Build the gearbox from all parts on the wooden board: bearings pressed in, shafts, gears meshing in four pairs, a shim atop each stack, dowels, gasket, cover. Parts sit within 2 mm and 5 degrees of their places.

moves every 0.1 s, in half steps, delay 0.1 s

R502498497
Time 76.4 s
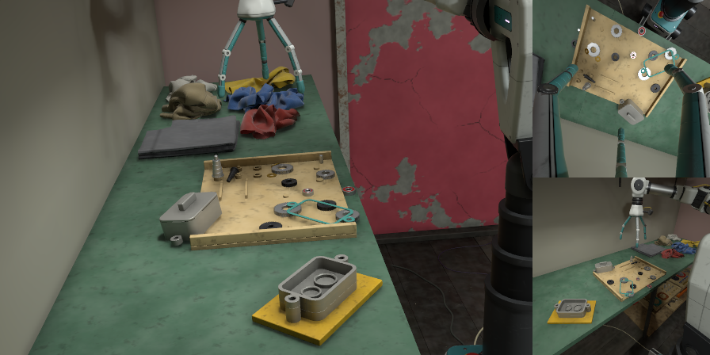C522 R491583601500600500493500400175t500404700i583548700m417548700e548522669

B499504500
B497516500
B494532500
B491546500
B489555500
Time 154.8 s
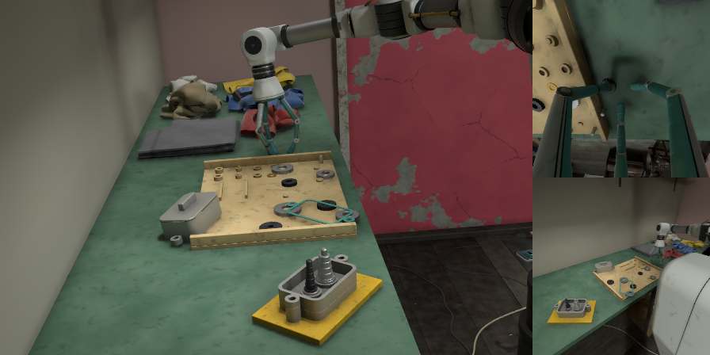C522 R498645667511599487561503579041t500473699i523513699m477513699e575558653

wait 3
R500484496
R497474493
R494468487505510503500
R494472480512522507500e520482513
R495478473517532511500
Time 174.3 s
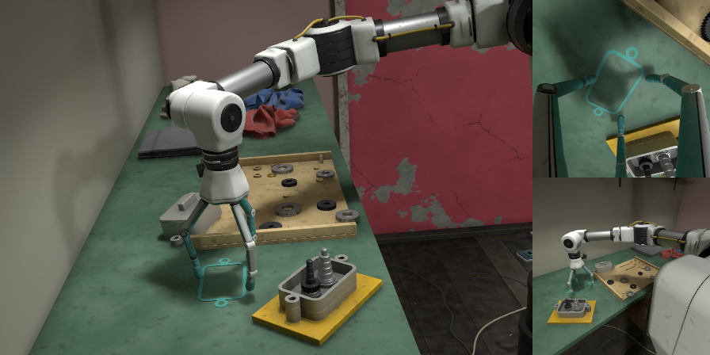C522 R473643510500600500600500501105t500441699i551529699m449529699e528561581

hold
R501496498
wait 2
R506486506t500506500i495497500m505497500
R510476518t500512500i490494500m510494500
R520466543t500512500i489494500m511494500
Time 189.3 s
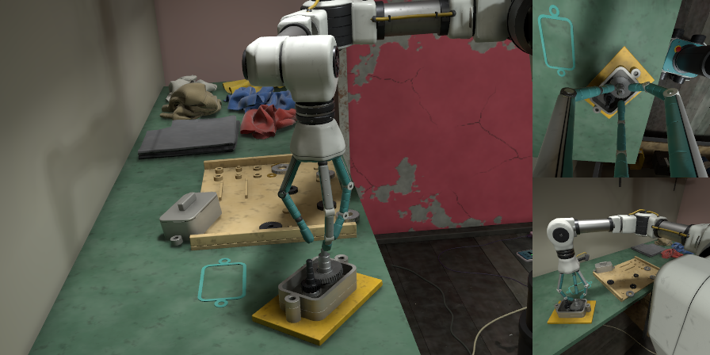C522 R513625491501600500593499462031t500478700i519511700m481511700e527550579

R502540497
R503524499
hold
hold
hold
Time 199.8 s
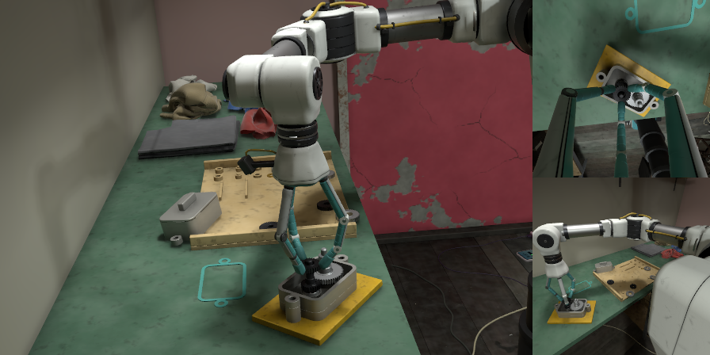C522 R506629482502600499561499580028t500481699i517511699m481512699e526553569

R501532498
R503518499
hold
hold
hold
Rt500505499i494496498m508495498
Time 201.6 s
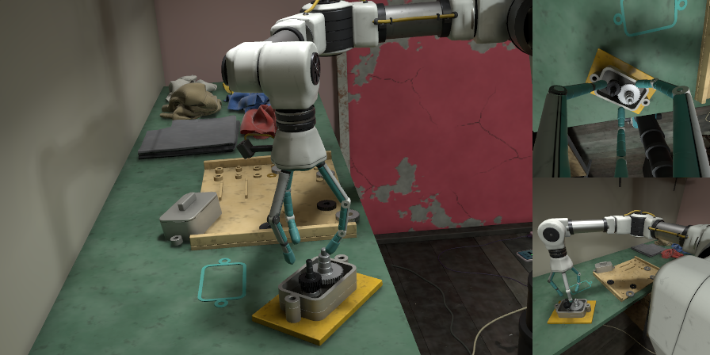C522 R505619491501600499567500574063t500462699i533519699m467519699e527547581

R494468638501526498500
R494480641503526499500
R494490641502524501500
R494496641502524501500
R494502641501524498500
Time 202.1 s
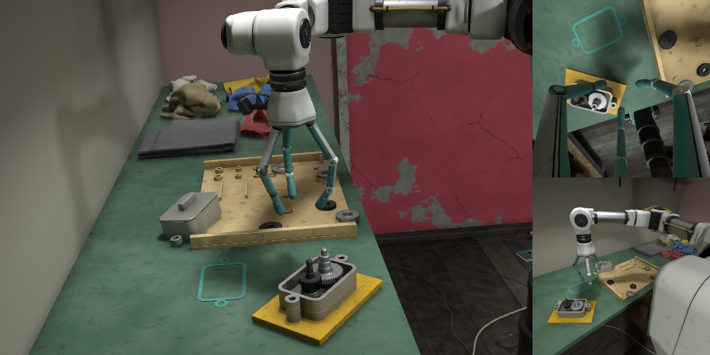C522 R504614520501600499579500561063t500462699i533519699m467519699e534546607

R495504639501526498500
R495508639501526498500
R495510639502526501500
R494514641503524499500
R494516641503524499500e574504589
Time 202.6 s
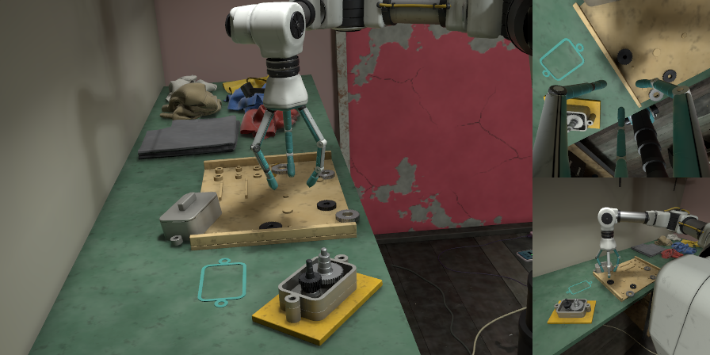C522 R503616553501600499590500544063t500462699i533519699m467519699e547548630

R493518639503526499500
R494520638502526501500
R495522639502526501500
R495526639502524501500
R495526639502526501500
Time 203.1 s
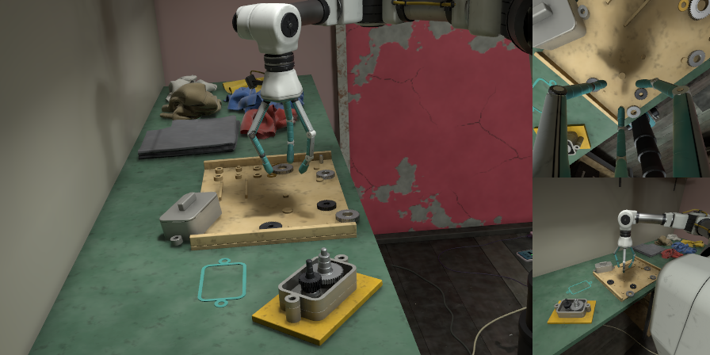C522 R501620579501600499596500528063t500462699i533519699m467519699e564549645

R494526638502526501500
R494528638502526501500
R495532636502524501500
R496534637502524501500e560508533
R496536634502526501500e551504528
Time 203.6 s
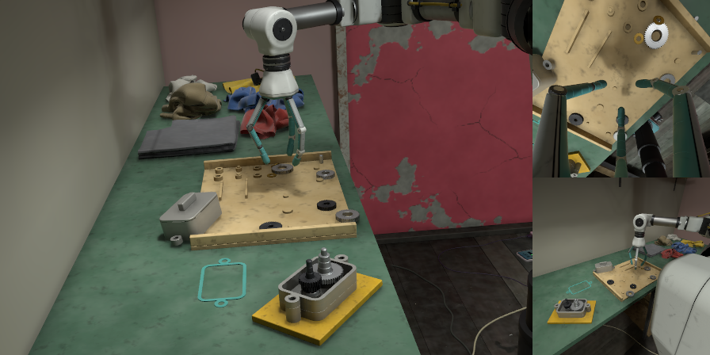C522 R500627608500600500599500511063t500462699i533519699m467519699e578552654

R497540633502526501500
R497544621500522500500
R496544604502520501500
R499542570
R499534535
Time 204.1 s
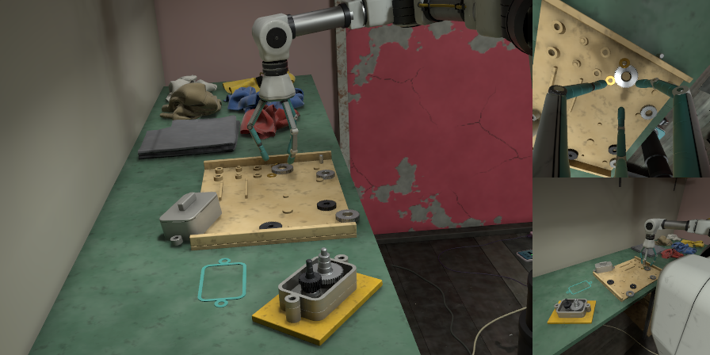C522 R499637635500600500600500493063t500462699i533519699m467519699e585554658

R503522511
hold
hold
R502498497500500500500
hold
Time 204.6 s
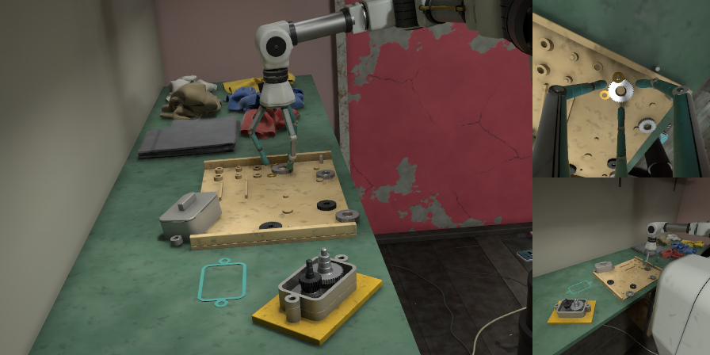C522 R499640637500600500600500493063t500462699i533519699m467519699e585555658

hold
R501508498
R501518498
R501522498
R499518497
R499510497
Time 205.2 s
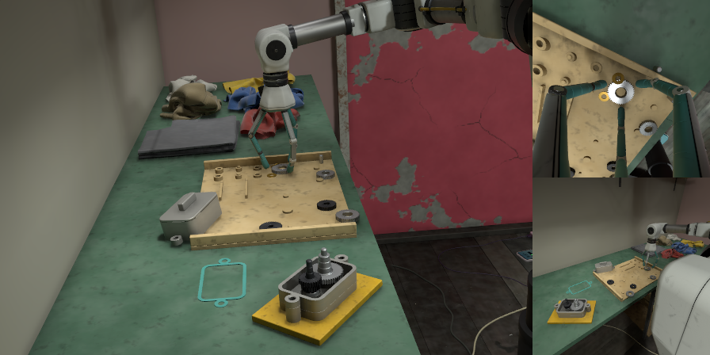C522 R499644637500600500600500493063t500462699i533519699m467519699e585556658

hold
hold
Rt500502500i498499500m502499500
Rt500505500i496498500m504497500
hold
Rt500505500i496498500
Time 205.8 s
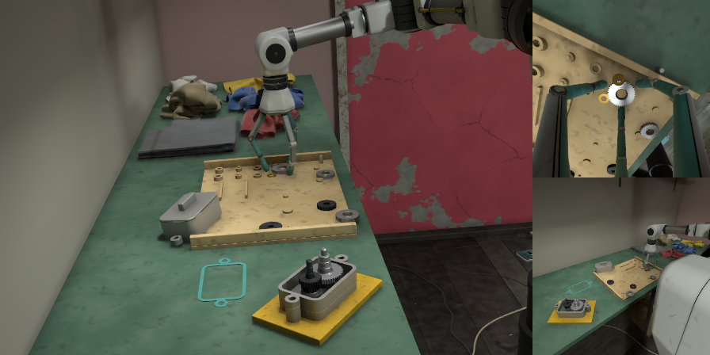C522 R499644637500600500600500493059t500465699i531518699m469518699e584556658

Rt500505500i496498500m504498500
hold
Rt500505500i496498500m504498500
Rt500505500i496498500m504498500
Rt500499500m499500500
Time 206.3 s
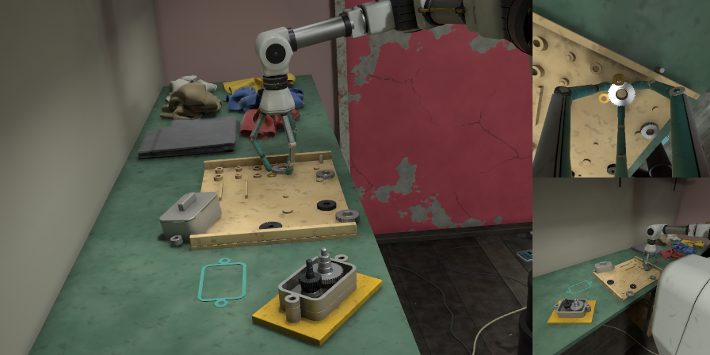C522 R499644637500600500600500493049t500471699i527516699m472517699e584556658

Rt500502500m503498500
R504500498t500506498i492495498m508495498
Rt500512497i488493497m514492497
Rt500512497i487492496m515492496
R503496499
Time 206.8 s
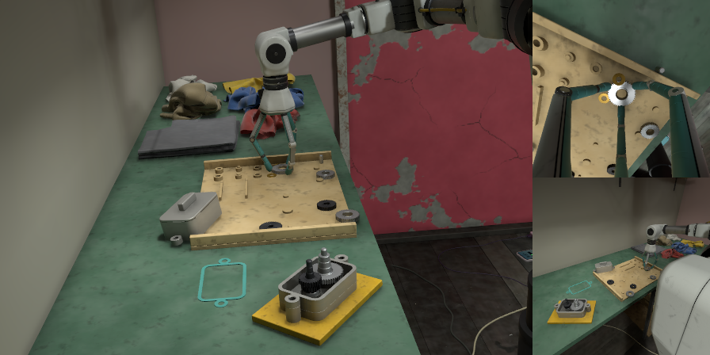C522 R499644637500600500600500493047t500472699i526515699m473516699e584556658

R503494499t500510498i487492497
R501490498i487493497m513492497
R502488497
R502488497
R502490497
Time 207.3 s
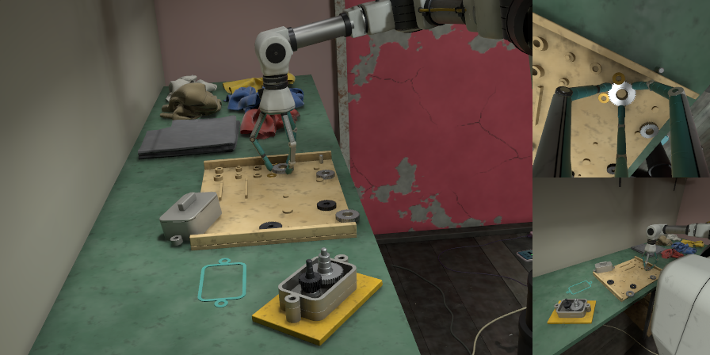C522 R499643637500600500600500493046t500473699i526515699m473516699e585556658

R505492492
R509494486
R513496482
R514494481
R512486477
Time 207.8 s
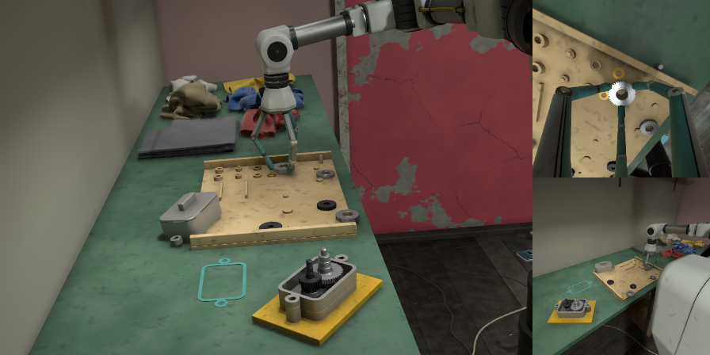C522 R500643635500600500600500493046t500473699i526515699m473516699e585556658

R509474470
R507464443
R510460417
R513458390500502500500e472490487
R513460374e463486484
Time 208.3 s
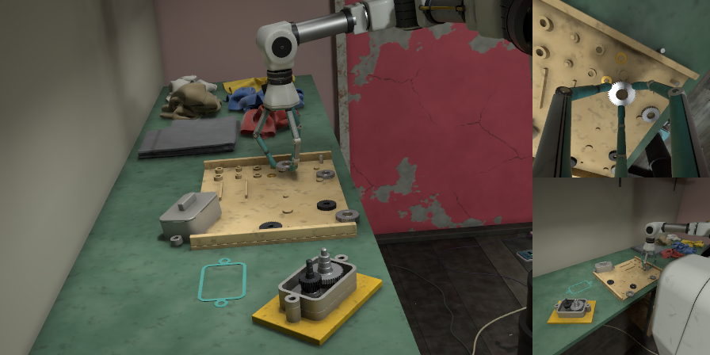C522 R502638625500600500600500493046t500473699i526515699m473516699e584554657

R514460365e454488478
R515464363
R514466362498502499500
R515468363
R515470363
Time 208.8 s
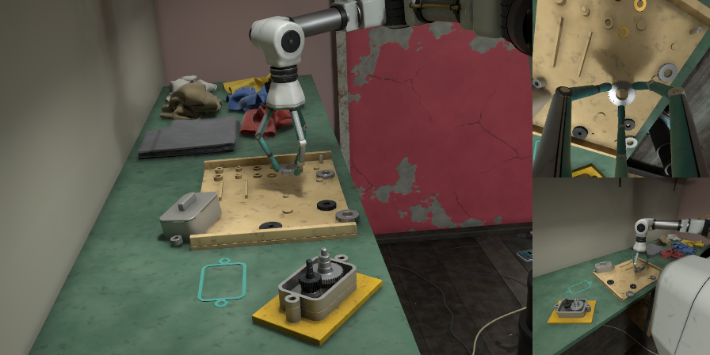C522 R504631598500600500600500491046t500473699i526515699m473516699e572552652

R515470363
R516472361
R515472360500502500500i486493497m514492497e425490436
R516474361
R515474363
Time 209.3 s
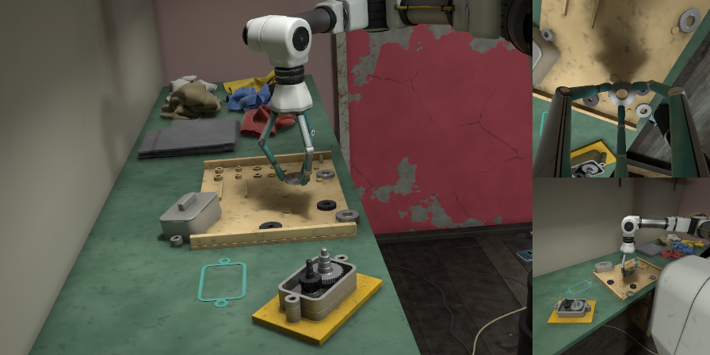C522 R506625570500600500600500490046t500473699i526515699m473516699e556551639

R516476361
R515476360498502499500
R515478360
R516478361
R516480361
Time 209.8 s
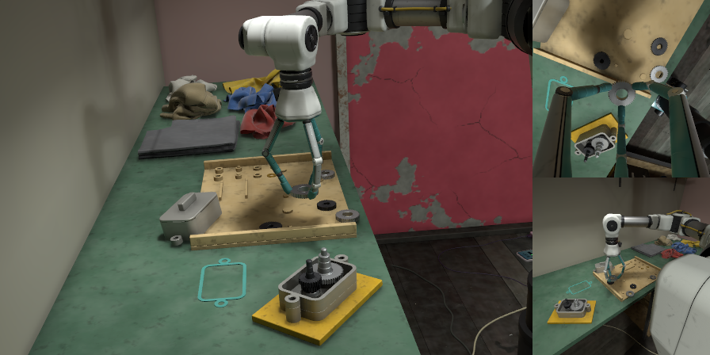C522 R509621538501600500599499489046t500473699i525516699m473516699e541550620

R516480361e445488392
R515482360499502502500
R515484360
R516488361
R516492366
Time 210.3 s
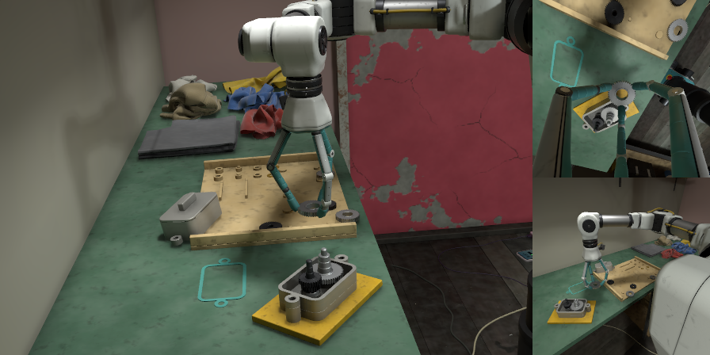C522 R511618513500600500599500488046t500473699i525516699m473516699e530548596

R515500379
R512508399499502502500
R508516434
R505520465t500509498i487492496m515492496
R505516489
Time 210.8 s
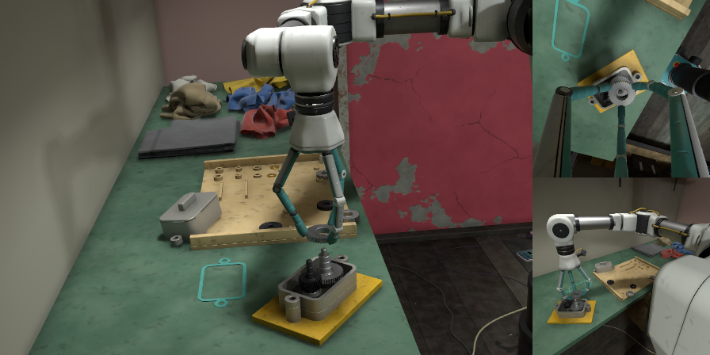C522 R513619491500600500599500487046t500473699i525516699m473516699e527549579

hold
R503502499
hold
hold
R498502499501496498500
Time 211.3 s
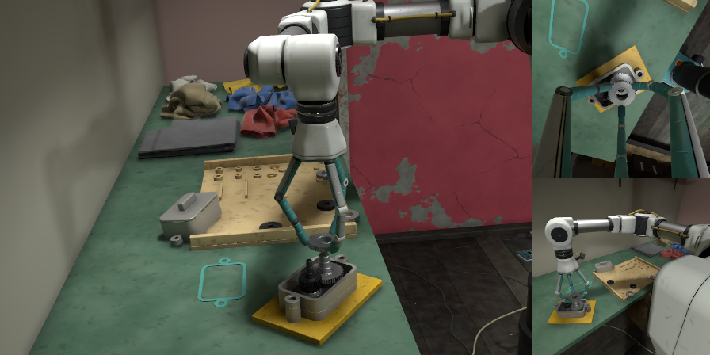C522 R513621491500600500599500487046t500473699i526515699m473517699e527549579

R498508499501494498500
R498524499
R501540498
R501548498
R501548498
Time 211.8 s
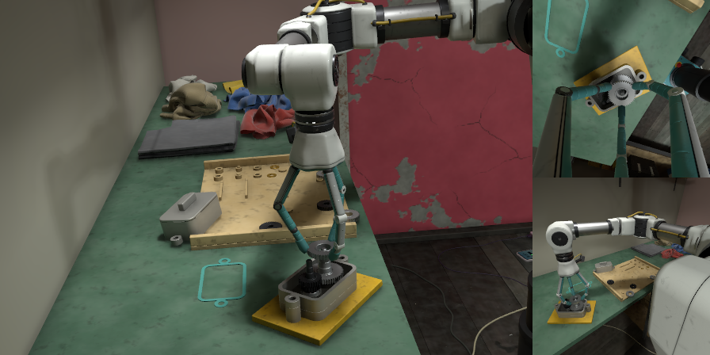C522 R512628491501600500599499490046t500473699i526515699m473517699e527553579

R501540498
R501530498500500500500
R502518497
hold
hold
